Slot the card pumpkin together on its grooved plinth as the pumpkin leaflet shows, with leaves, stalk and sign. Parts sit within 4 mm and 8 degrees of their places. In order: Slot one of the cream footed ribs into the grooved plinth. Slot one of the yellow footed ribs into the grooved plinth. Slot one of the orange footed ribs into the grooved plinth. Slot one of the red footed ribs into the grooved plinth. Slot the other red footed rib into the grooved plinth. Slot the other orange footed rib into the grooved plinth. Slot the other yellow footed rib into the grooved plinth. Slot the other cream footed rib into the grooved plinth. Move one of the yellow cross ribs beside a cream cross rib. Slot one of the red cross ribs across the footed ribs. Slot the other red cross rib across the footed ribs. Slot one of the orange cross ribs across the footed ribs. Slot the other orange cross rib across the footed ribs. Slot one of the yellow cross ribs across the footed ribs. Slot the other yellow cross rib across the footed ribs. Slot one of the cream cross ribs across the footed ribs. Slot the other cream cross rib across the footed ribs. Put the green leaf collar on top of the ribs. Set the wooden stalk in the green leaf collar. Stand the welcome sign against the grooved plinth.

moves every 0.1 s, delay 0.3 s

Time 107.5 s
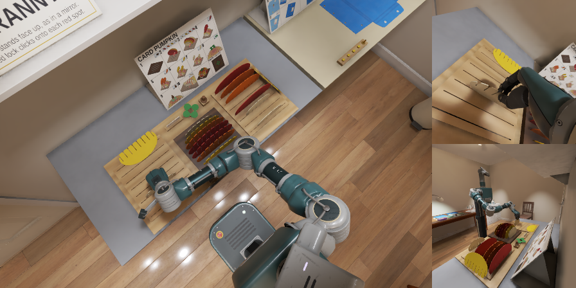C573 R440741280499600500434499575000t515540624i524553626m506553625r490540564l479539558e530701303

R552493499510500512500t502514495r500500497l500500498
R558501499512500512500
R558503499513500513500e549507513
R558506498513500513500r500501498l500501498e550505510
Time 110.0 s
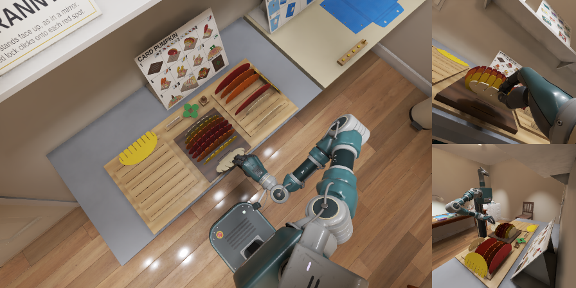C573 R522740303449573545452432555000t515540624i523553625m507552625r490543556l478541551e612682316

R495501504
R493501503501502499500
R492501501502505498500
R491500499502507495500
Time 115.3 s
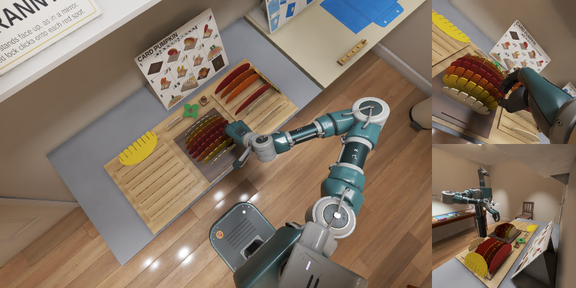C573 R515724326492599515433484572014t515533624i524562625m506561625r490540566l478539560e615660320

B500482500
B500472500
B500463500
B501457500
B501453500
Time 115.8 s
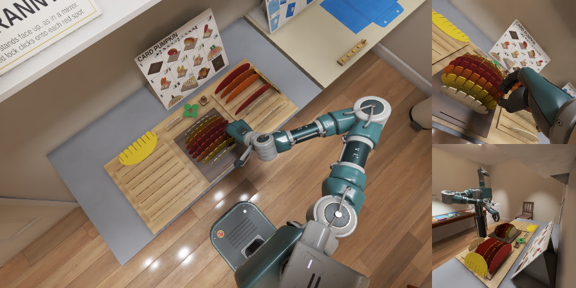C573 R517723327492599515433484572014t515533624i524562625m506561625r490540566l478539560e618660322

B501452500
B500452500
B500454500
B500459500
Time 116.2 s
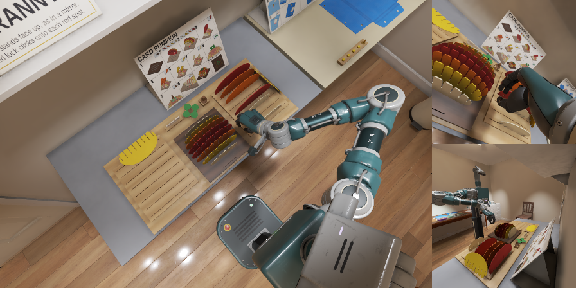C573 R531724339492599515433484572014t515533624i524562625m506561625r490540566l478539560e630660333

B501465500
B501473500
B500482500
hold
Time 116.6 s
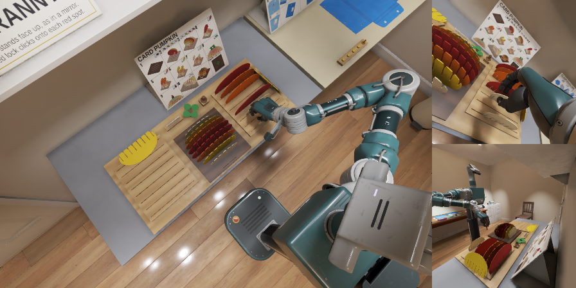C573 R545724351492599515433484572014t515533624i524562625m506561625r490540566l478539560e644660346

hold
hold
hold
hold
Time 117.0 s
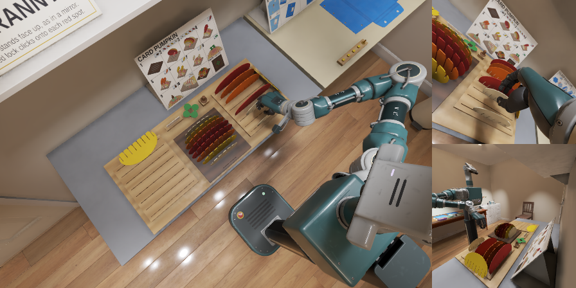C573 R551724357492599515433484572014t515533624i524562625m506561625r490540566l478539560e650660352

hold
hold
hold
hold
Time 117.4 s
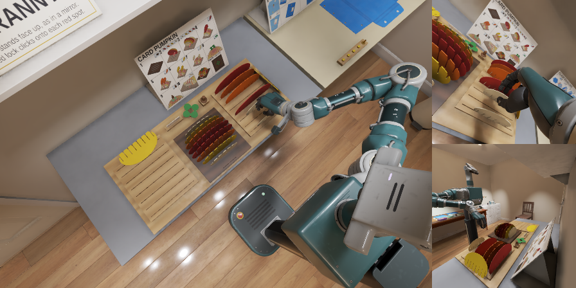C573 R550724356492599515433484572014t515533624i524562625m506561625r490540566l478539560e650660351

R500498501499497499500t500498500i500501500m500502500
R500497505498493498500
R500495509497489497500
R500494511496485496500
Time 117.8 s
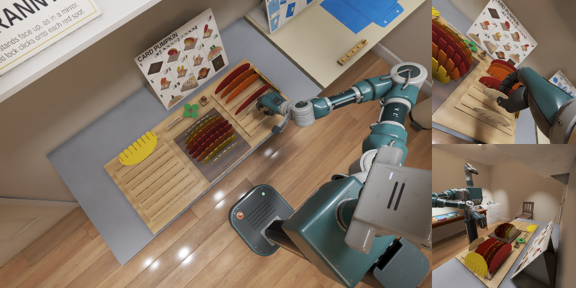C573 R550724356492599515432484572014t515533624i524562625m506561625r490540566l478539560e650660351

R499492513496483496500
R499492514496482495500
R499492514496482495500
R499493515496482494500
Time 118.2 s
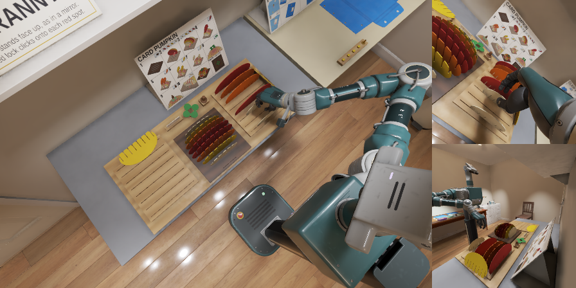C573 R551722361495599509420491560017t515531624i524563625m506563625r490540566l478539560e653657349

R499493515497482494500
R499493514497481494500
R499494514497481494500
R499495514498481493500
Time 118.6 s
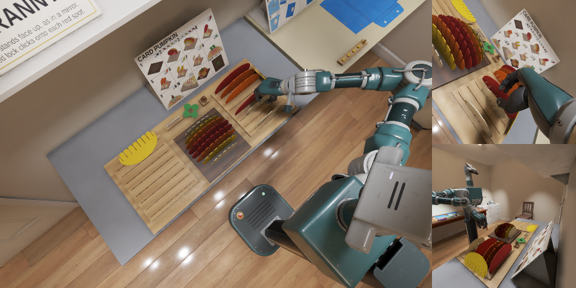C573 R551719367502600503408501538017t515531624i524563625m506563625r490540566l478539560e654655349

R500496514499482493500
R500496514499482493500
R501496514499482493500
R501498515500481493500
